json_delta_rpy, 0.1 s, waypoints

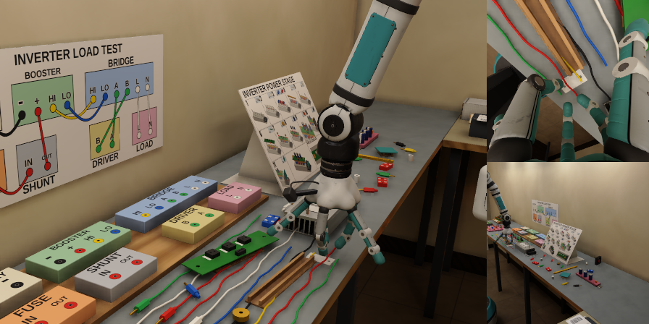R 472 110 37, 0 -1 -100, 29 -96 1, 34, tips 0 -25 147, 110 -35 132, 14 20 147, -15 20 147, -113 -37 129. Base. Camera -124 954 523, 68 -67 -30, -69 -72 5

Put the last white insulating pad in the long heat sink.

{"arm": {"position": {"x": 0.3, "y": -0.2, "z": -14.2}, "grip": 0.23, "thumb": {"thumb_x": 0.0, "thumb_y": -0.9, "thumb_z": 0.0}, "index": {"index_x": 3.5, "index_y": -1.1, "index_z": -3.6}, "middle": {"middle_x": 1.0, "middle_y": 2.0, "middle_z": 0.0}, "ring": {"ring_x": -1.0, "ring_y": 2.0, "ring_z": 0.0}, "little": {"little_x": -0.1, "little_y": 0.0, "little_z": -0.1}}}
